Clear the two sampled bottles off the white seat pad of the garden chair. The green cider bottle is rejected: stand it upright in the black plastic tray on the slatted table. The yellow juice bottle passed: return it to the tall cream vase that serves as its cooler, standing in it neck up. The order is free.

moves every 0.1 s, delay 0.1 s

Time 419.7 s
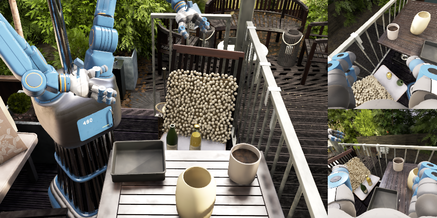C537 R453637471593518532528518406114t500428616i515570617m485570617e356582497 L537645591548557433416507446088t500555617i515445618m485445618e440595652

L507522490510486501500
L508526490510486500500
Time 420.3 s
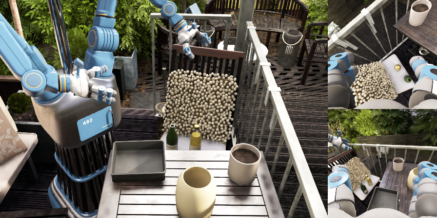C537 R453637471593518532528518406114t500428616i515570617m485570617e356582497 L541665584564569465437521425095t500560616i515442617m485442617e448581629

L501538495504491498500e533496459
L500530497503493498500e527492440
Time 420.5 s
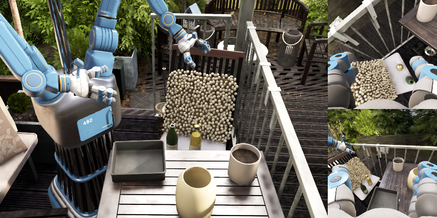C537 R453637471593518532528518406114t500428616i515570617m485570617e356582497 L542674583567569473444524421095t500560616i515442617m485442617e456580623

L499522497501496499500e521495439
L497521497500497500500
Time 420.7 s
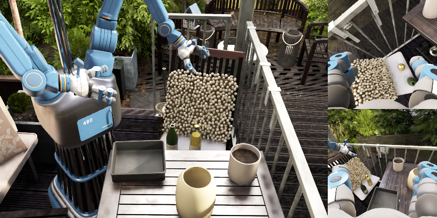C537 R453637471593518532528518406114t500428616i515570617m485570617e356582497 L542680582570568477447527419095t500560616i515442617m485442617e462579610

L497523499500496500500
L496526500500496499500
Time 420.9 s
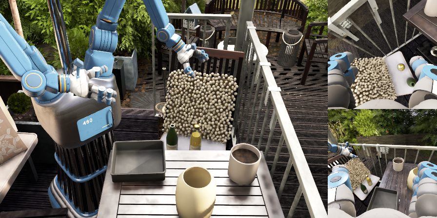C537 R453637471593518532528518406114t500428616i515570617m485570617e356582497 L541685582570568479449527418095t500560616i515442617m485442617e466579599

L493536499499496499500
L489547499498495500500e542535450
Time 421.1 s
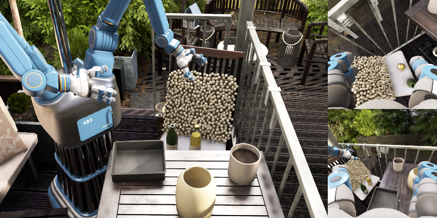C537 R453637471593518532528518406114t500428616i515570617m485570617e356582497 L540691582571568481452527417095t500560616i515442617m485442617e471581590

L486551500497495500500e544544454
L483550501496495500500e542550465
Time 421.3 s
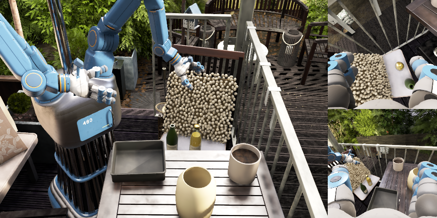C537 R453637471593518532528518406114t500428616i515570617m485570617e356582497 L537703581572567483455526414095t500560616i515442617m485442617e481589579

L481548502495496500500e539554475
L479547502494496500500e536557482
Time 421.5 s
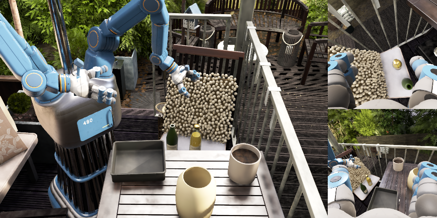C537 R453637471593518532528518406114t500428616i515570617m485570617e356582497 L533714582572567483459522412095t500560616i515442617m485442617e490600570

L477547502493496500500e533561488
L476546502493496500500e528564493
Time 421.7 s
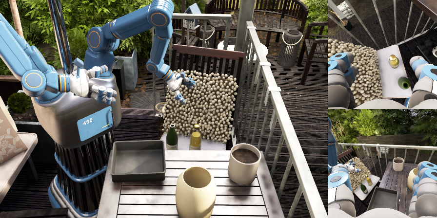C537 R453637471593518532528518406114t500428616i515570617m485570617e356582497 L528725582573566482461518410095t500560616i515442617m485442617e498613566

L475545502493495500500e522566498
L473544501492495499500e518566502
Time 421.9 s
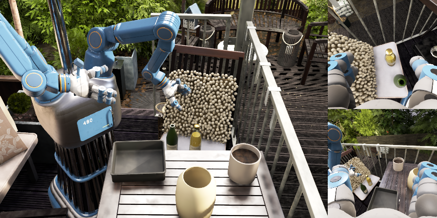C537 R453637471593518532528518406114t500428616i515570617m485570617e356582497 L523735582573565481465513407095t500560616i515442617m485442617e505627564

L472544501492495498500e512570505
L471543501492494497500e505572508
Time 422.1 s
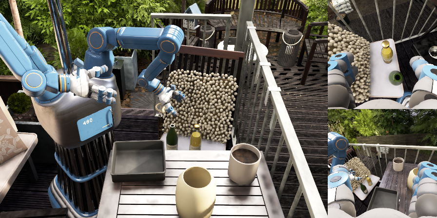C537 R453637471593518532528518406114t500428616i515570617m485570617e356582497 L517745583575563480469507405095t500560616i515442617m485442617e509642565

L470543501493494496500e499571510
L471541501495494495500e491568506
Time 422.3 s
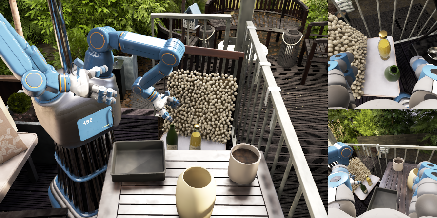C537 R453637471593518532528518406114t500428616i515570617m485570617e356582497 L510755583577560480474502404095t500560616i515442617m485442617e510658566

L472538501496494494500e485563503
L475533500498494494500e483553504
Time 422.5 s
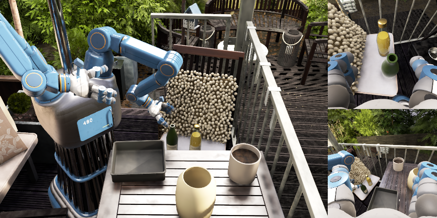C537 R453637471593518532528518406114t500428616i515570617m485570617e356582497 L504764583581556482478500402095t500560616i515442617m485442617e508674568

L482525500499495495500
L489516500500497496500
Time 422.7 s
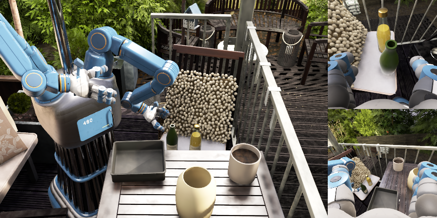C537 R453637471593518532528518406114t500428616i515570617m485570617e356582497 L499771583584552485483500402095t500560616i515442617m485442617e505686569

L495507500
hold
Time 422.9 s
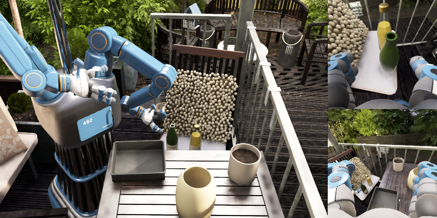C537 R453637471593518532528518406114t500428616i515570617m485570617e356582497 L497774583586550487484500401095t500560616i515442617m485442617e502692570

hold
L501503494t500496500i500504500m500504500
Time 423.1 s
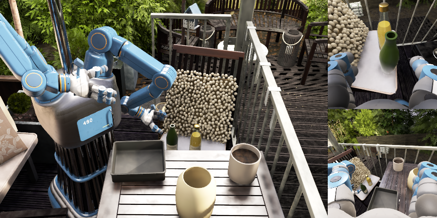C537 R453637471593518532528518406114t500428616i515570617m485570617e356582497 L497774583586550487484500401095t500560616i515442617m485442617e502693570

L503509488t500495500i500505500m500505500
L510518487t500495500i500505500m500505500
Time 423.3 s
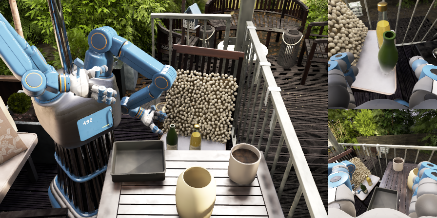C537 R453637471593518532528518406114t500428616i515570617m485570617e356582497 L497775581586550486484500401092t500558616i515444617m485444617e502693570

L516527490
L519531493t500490500i500508500m500508500
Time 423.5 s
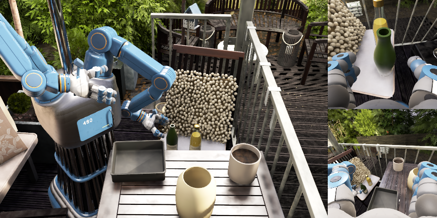C537 R453637471593518532528518406114t500428616i515570617m485570617e356582497 L500780579586550486484500401087t500556616i515446617m485446617e501693569

L520532496t500497500i500502500m500502500
L517527498t500501500i500499500m500499500
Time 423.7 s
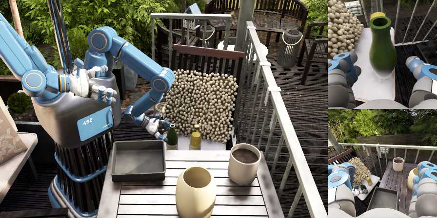C537 R453637471593518532528518406114t500428616i515570617m485570617e356582497 L505787577586550486484500401079t500551616i515450617m485450617e500696569

L513519498
L509514498
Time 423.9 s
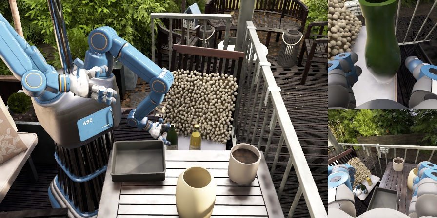C537 R453637471593518532528518406114t500428616i515570617m485570617e356582497 L508793577586550486484500401081t500552616i515449617m485449617e498698571

L506510499e496504498
L503505500
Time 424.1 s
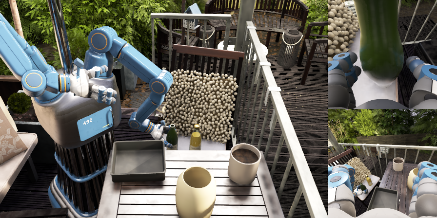C537 R453637471593518532528518406114t500428616i515570617m485570617e356582497 L510796576586550486484500401083t500554616i515448617m485448617e498700571

hold
hold
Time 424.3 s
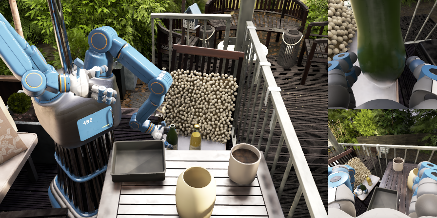C537 R453637471593518532528518406114t500428616i515570617m485570617e356582497 L511796576586550486484500401084t500554616i515448617m485448617e497701570

hold
Lt500495500i500505500m500505500
hold
Lt500495500i500505500m500505500
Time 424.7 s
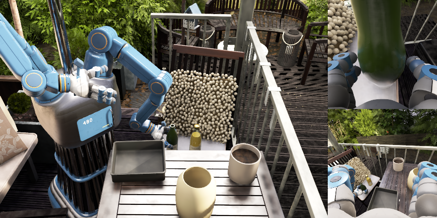C537 R453637471593518532528518406114t500428616i515570617m485570617e356582497 L511796576585550486484500401082t500553616i515448617m485448617e497700570

Lt500495500i500505500m500505500
Lt500495500i500505500m500505500
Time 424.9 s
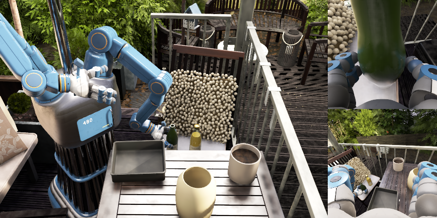C537 R453637471593518532528518406114t500428616i515570617m485570617e356582497 L511796576585550486484500401076t500550616i515452617m485452617e497700570

Lt500495500i500505500m500505500
Lt500495500i500505500m500505500
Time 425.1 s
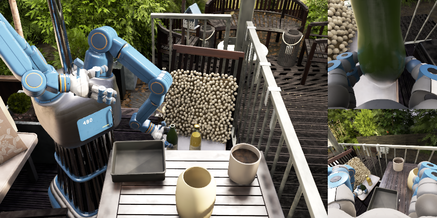C537 R453637471593518532528518406114t500428616i515570617m485570617e356582497 L511796576585550486484500401070t500547616i515454617m485454617e497700570

Lt500495500i500505500m500505500
Lt500499500i500505500m500505500
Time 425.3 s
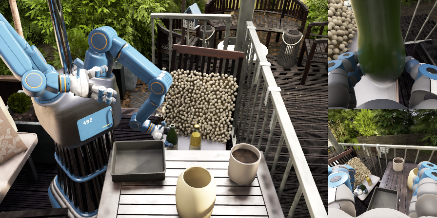C537 R453637471593518532528518406114t500428616i515570617m485570617e356582497 L511796576585550486484500401065t500545616i515457617m485457617e497700570

Lt500501500i500505500m500505500
Li500505500m500499500
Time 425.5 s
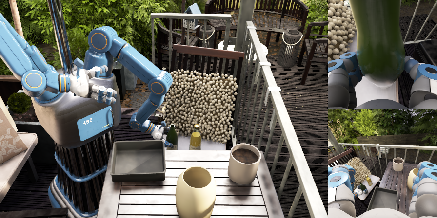C537 R453637471593518532528518406114t500428616i515570617m485570617e356582497 L511796576585550486484500401062t500544616i515459617m485459617e497700570

Lt500495499i500502499m500503499
Lt500486497i500508498m500509498
Lt500478494i500514496m500516496
Lt500477493i500517495m500518495
Li500518495m500519495
